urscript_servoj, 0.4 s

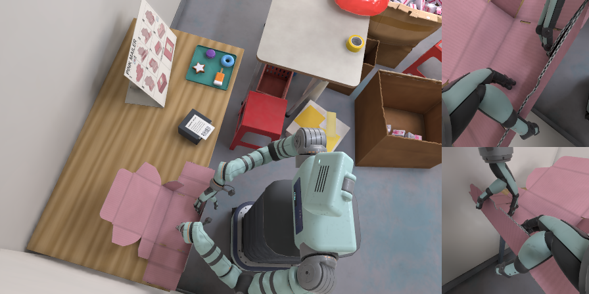R joints 13 15 -22 115 57 -79 51, 410 -31 836, -14 56 -82, 96 27 3, 61, tips 13 3 105, 17 78 105, 3 76 105. L joints 44 16 -30 90 73 -123 56, 476 75 833, -34 21 -92, -79 46 40, 80, tips 13 6 102, 18 -87 105, 4 -87 105. Torso joints 253. Base. Camera 473 256 2380, -7 -35 -93, -100 -2 8
servoj([0.2283, 0.2597, -0.3814, 2.0099, 0.9876, -1.3736, 0.8819]) # right
rq_move(61) # right
set_thumb([0.013, 0.003, 0.105]) # right
set_index([0.017, 0.078, 0.105]) # right
set_middle([0.003, 0.076, 0.105]) # right
servoj([0.7680, 0.2754, -0.5231, 1.5754, 1.2754, -2.1384, 0.9777]) # left
rq_move(1) # left
set_thumb([0.013, 0.006, 0.102]) # left
set_index([0.018, -0.087, 0.105]) # left
set_middle([0.004, -0.087, 0.105]) # left
set_torso([0.253])
set_base([0.000, 0.000, 0.0000])

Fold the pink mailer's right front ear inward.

servoj([0.2324, 0.2603, -0.3814, 2.0052, 0.9919, -1.3721, 0.8782]) # right
rq_move(70) # right
set_index([0.018, 0.072, 0.105]) # right
servoj([0.7722, 0.2708, -0.5253, 1.5429, 1.2774, -2.1321, 0.9650]) # left
rq_move(2) # left
set_thumb([0.014, 0.006, 0.102]) # left
set_index([0.018, -0.089, 0.104]) # left
set_middle([0.003, -0.110, 0.099]) # left
set_base([0.000, 0.000, -0.0001])
